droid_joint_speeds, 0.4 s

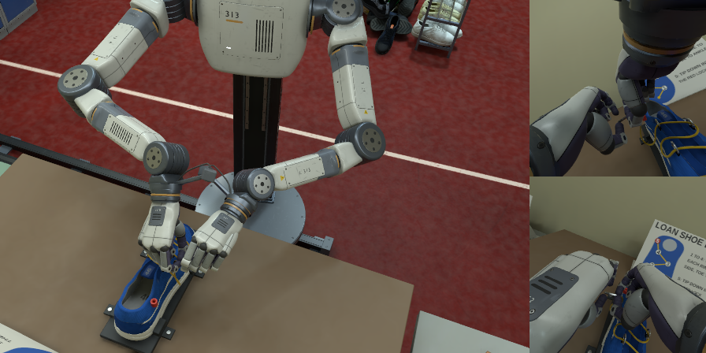R joints 74 26 -75 83 -146 62 -98, 729 -62 1021, 26 30 -92, 95 -24 19, 0, tips 18 38 106, 19 52 107, 7 44 64, -10 41 57, -22 41 52. L joints 56 16 -59 80 8 -36 58, 737 -40 1027, 52 -38 -76, -77 18 -62, 7, tips 17 -30 106, 18 -61 108, 7 -43 71, -10 -40 62, -22 -40 56. Torso joints 729. Base. Camera 1253 139 1945, -65 -5 -76, -12 99 4

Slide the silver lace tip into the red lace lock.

[0.00, 0.00, 0.00, 0.00, 0.00, 0.00, 0.00, 1.00, -0.002, -0.009, 0.004, -0.003, 0.005, 0.003, 0.000, 0.001, 0.003, 0.001, 0.000, 0.005, 0.001, -0.001, 0.005, 0.02, 0.08, 0.00, 0.02, 0.09, 0.03, -0.04, 0.95, 0.000, 0.000, 0.000, 0.000, 0.000, 0.000, 0.000, 0.001, 0.006, 0.000, 0.000, 0.004, -0.001, 0.000, 0.004, 0.000, 0.000, 0.000, 0.000]
